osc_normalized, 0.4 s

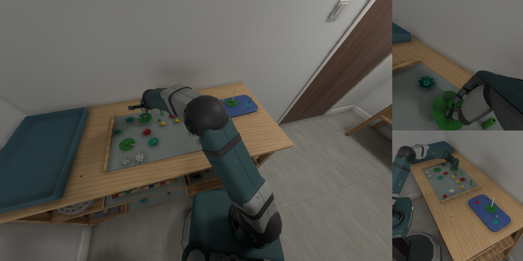R 518 538 55, -13 27 -95, 90 43 0, 7, tips 15 30 124, 16 59 125, 7 44 65. Camera 14 181 615, 60 6 -80, 10 -99 0

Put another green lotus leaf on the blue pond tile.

[0.064, -0.240, 0.150, -0.002, -0.004, -0.081, 1.00, 0.000, 0.000, 0.000, 0.000, 0.000, 0.000, 0.000, 0.000, 0.000]
